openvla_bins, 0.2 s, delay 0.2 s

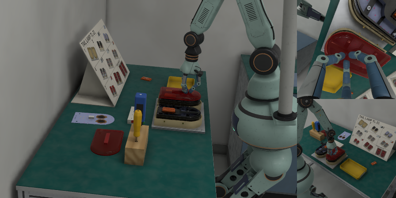R 185 -42 2028, -7 91 40, -99 -11 6, 12, tips 0 -13 145, 13 7 146, -13 7 146. Base. Camera 871, 6 -91 -40

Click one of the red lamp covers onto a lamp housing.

128 131 130 128 128 128 0 128 128 128 128 128 128 128 128 128 128 128 128
